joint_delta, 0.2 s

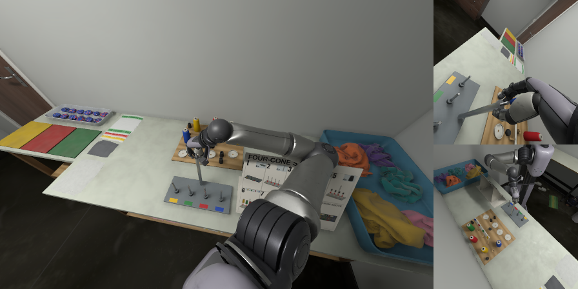R joints 148 100 38 135 71 67 -153, 404 -244 254, 0 0 -100, 97 24 0, 18, tips 13 23 105, 20 53 105, 6 53 105, -8 34 55. Torso joints 826. Base. Head -45 49. Camera 104 -58 716, 46 -47 -75, -71 -70 0

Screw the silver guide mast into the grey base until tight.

R500499500500500499500482t502519494i499492498m499494497r500500498 B500500500
